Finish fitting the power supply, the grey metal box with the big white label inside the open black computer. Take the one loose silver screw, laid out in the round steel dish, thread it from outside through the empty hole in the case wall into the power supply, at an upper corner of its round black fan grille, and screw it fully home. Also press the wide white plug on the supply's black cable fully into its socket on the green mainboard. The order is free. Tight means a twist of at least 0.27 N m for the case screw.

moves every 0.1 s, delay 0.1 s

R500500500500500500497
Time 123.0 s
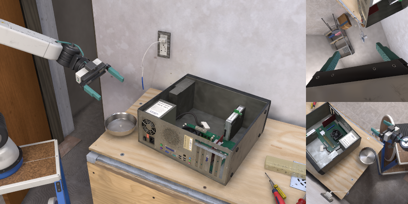C532 R466632484577534445563479575110

R499504501503502502500
R498510504508506505478
R497516507513509507500
R495523509518512509483
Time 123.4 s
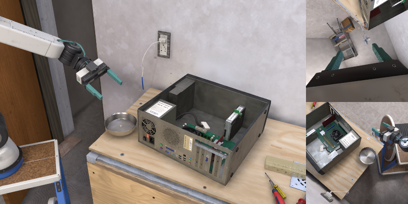C532 R465635485571542444568476569088

R494526510520515511500
R495527512521516511486
R495528513521516510500
R495528514520516509487
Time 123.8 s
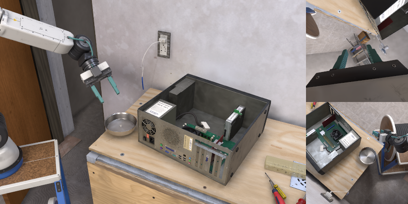C532 R463647490551568447585471544058

R496529515520517509500
R497529516520518509485
R498530518520518508500
R498531519520518508492
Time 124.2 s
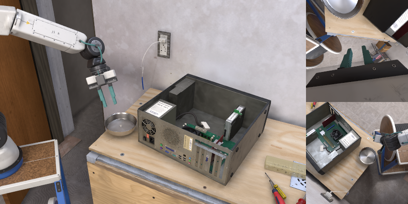C532 R461660497527588460596475511030

R499534520519519507500
R501535522519519507500
R504540526518519507500
R507544529517519506500
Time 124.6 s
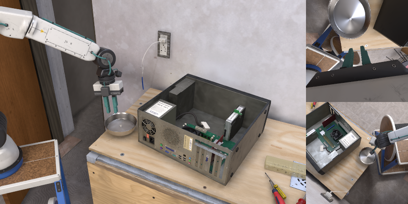C532 R461675506509598483596487477022

R509543528514515505500
R510535523509510503500
R509525517505505501500
R506516511
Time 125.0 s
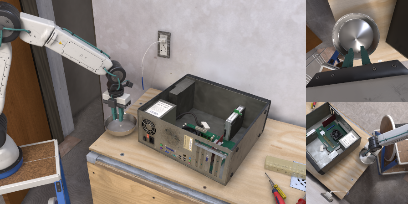C532 R465692518500600499590499457022

R503508505501500500500
R501503502
hold
R500500500
hold
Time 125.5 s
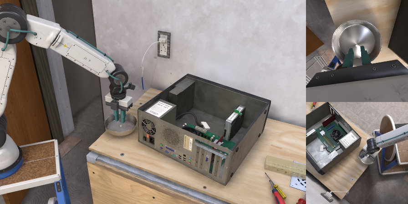C532 R466695520500600500590500456022

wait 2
R500503500500496500500
R500506500500491500496
R500508500500489500500
R500507500500489500494
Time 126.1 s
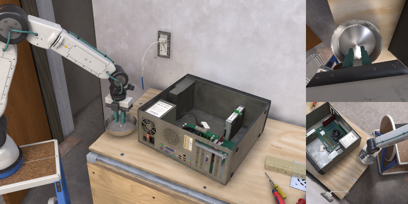C532 R466697520500600500593500464022

R501506500500489500500
R500506500500488500500
R500506500500489500500
R500506501500491500500
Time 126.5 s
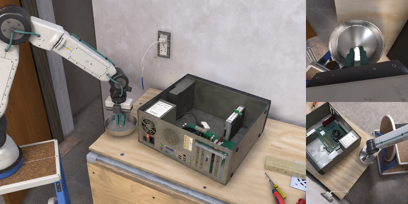C532 R466700520500600500598500481016

R500505501500495500500
R500503500
hold
R500500500500500500484
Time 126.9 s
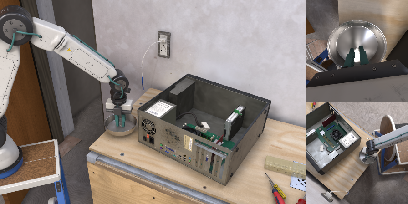C532 R467702520500600500599500488016

R500500500
hold
hold
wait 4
R495488496501500501500
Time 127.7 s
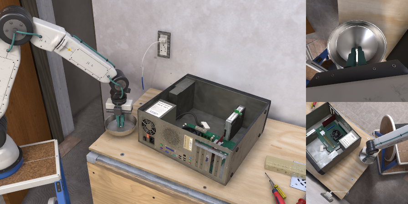C532 R467702520500600500599500488007

R488476491503500503500
R482467483508501508500
R479465476514502513500
R483469471520502514500
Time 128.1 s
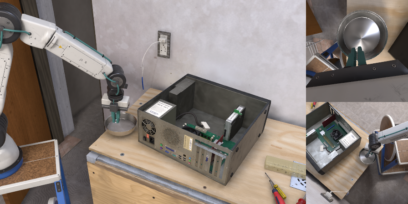C532 R461691515492599509599509487007

R489476470524502513500
R496482471526503509500
R502486473527504505500
R507489475527504500500
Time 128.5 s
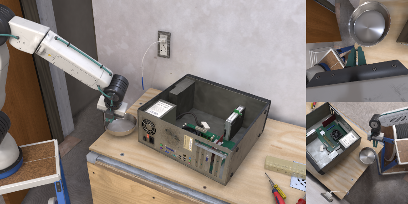C532 R457681502478587544595529491007

R510491475527505496500
R513492476526507493500
R516494478524509490500
R519495480522510487500
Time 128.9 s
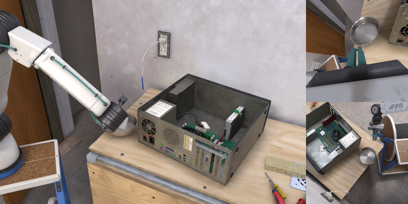C532 R462677491488563577596526493007

R522495481521511485500
R525496482519513483500
R527496483516514482500
R530496484514515481500
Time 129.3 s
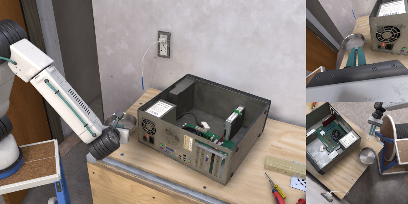C532 R472675483516536592598506481007

R533497486512516480500
R537498489510517480500
R540498492508518481500
R539498498505515484500
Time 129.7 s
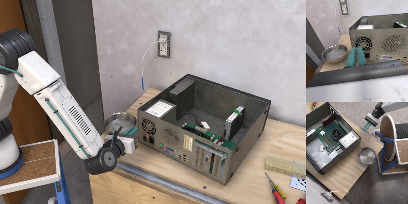C532 R490674477548509587587480454007

R535498502503511489500
R525499505502507494500
R514499506
R506500504500501499500
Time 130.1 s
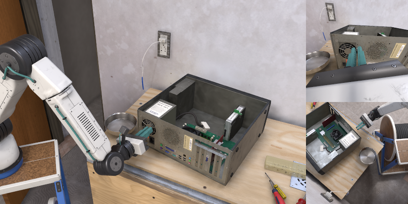C532 R502673479558500581578473444007

R502500502
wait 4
R500500500
hold
hold
R502500504
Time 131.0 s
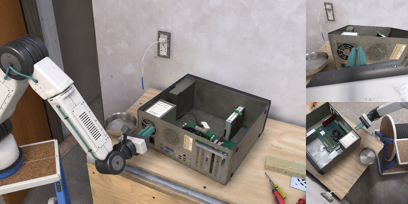C532 R502673479559500581578472444007

R505499508500501500500
R506499510
R505499509
R504500506
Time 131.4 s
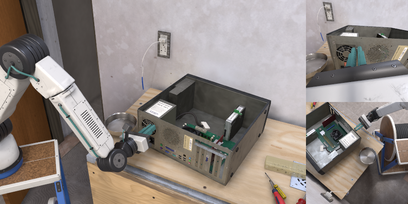C532 R504673482559500581577472443007

R503500503
R502500502
R502500502
R501500502
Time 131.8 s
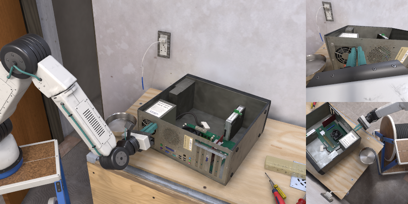C532 R505673484559500581577472443007

R501500502
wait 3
R501500502501500502500
R501500501503500505500
R501500501504500506500
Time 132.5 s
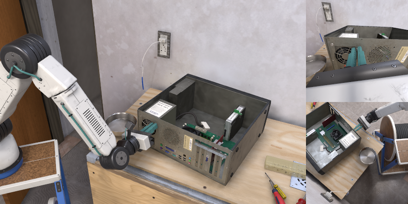C532 R505673484559500580578475442007

R500500501503500504500
R499499500500500499500
R500499500496500495500
hold
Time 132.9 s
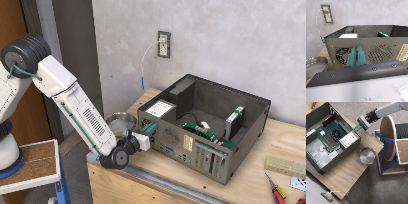C532 R505673484560500580578476442007

hold
R500500500503500503500
R500500499505500505500
R500500500502500502500
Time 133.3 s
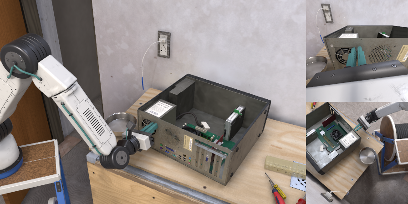C532 R506673484559500580579479442007

R499500500498500497500
R499500501496500495500
R499499501496500496500
R500499501498499497500
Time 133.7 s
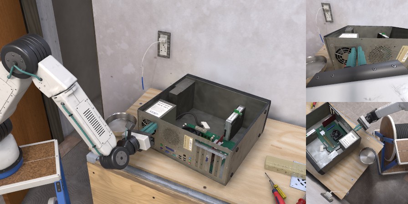C532 R505673484560500580578475442007

hold
hold
R500499500500500500500
hold
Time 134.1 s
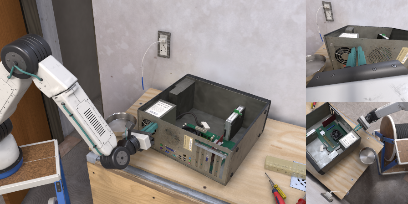C532 R506673485559500581578472443007

hold
R500499501
R500499501501500501500
R501499502508500510500
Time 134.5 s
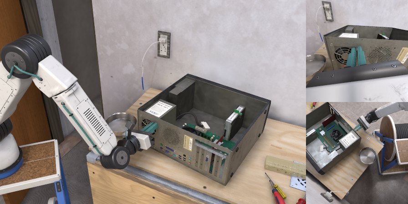C532 R506673485559500581578473443007

R501499502516500521500
R500500502524500531500
R500500502530500539500
R500499502532499543500
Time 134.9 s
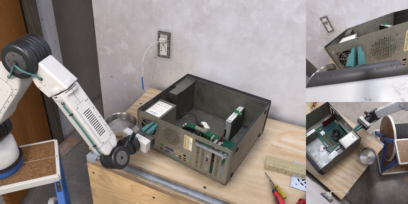C532 R506673485560500580579518441007

R501499502533499544500
R501499501533500544500
R500499501533500544500
R500499502533500544500
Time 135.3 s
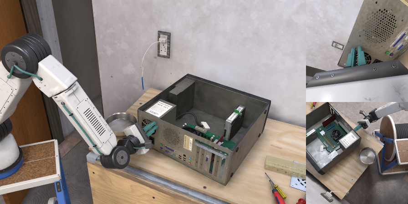C532 R506673485559501580543584468007

R500499502533500543500
R500499502533500543500
R500499502534499544500
R500499502534499544500
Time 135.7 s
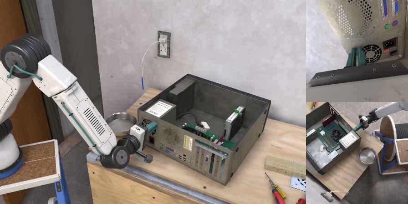C532 R506673485560501580479597515007

R500499501533500543500
R500499501533500543500
R501499502533500544500
R501499502533500544500
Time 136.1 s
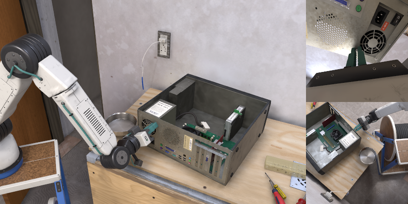C532 R506673485559500580429546553007

R500499502533500544500
R500499501533500544500
R500499501533500543500
R501499501533500543500
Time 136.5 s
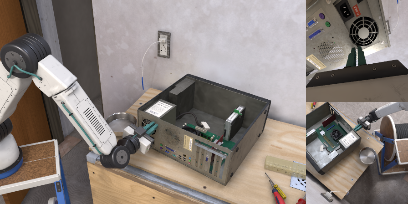C532 R506673485560501580428456554007

R501499501533500543500
R500499501533500544500
R500499502533500544500
R500499502534500544500
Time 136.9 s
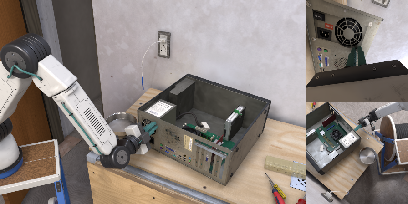C532 R506673485559501580470408523007

R500499502534500543500
R500499501533499543500
R500499501532499542500
R501499501525500534500
